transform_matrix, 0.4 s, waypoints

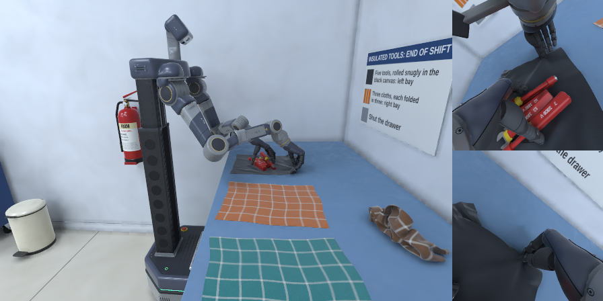R 620 -92 845, 2 7 -100, 100 6 2, 0, tips 16 48 124, 23 56 127, 4 48 126, -12 47 122, -28 49 110. L 466 -19 840, 1 -5 -100, -97 -26 0, 96, tips 16 11 123, 21 -105 124, 4 -106 125, -12 -106 121, -27 -101 104. Base. Camera 420 -1226 1282, -12 95 -30, 99 11 -4
right matrix: -0.066 0.998 0.018 0.620 0.995 0.064 0.073 -0.092 0.072 0.022 -0.997 0.845; gripper: 0.000; thumb: 0.016 0.048 0.124; index: 0.023 0.056 0.127; middle: 0.004 0.048 0.126; ring: -0.012 0.047 0.122; little: -0.028 0.049 0.110
left matrix: 0.258 -0.966 0.010 0.466 -0.965 -0.258 -0.048 -0.019 0.049 0.002 -0.999 0.840; gripper: 0.096; thumb: 0.016 0.011 0.123; index: 0.021 -0.105 0.124; middle: 0.004 -0.106 0.125; ring: -0.012 -0.106 0.121; little: -0.027 -0.101 0.104
base: 0.000 0.000 0.000

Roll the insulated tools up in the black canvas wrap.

right thumb: 0.019 0.079 0.109; index: 0.019 0.032 0.117; middle: 0.005 0.038 0.120
left matrix: 0.258 -0.966 0.010 0.466 -0.965 -0.259 -0.048 -0.019 0.049 0.002 -0.999 0.840; gripper: 0.080; thumb: 0.015 0.007 0.124; index: 0.021 -0.092 0.126; middle: 0.004 -0.086 0.125; ring: -0.012 -0.086 0.122; little: -0.028 -0.096 0.107
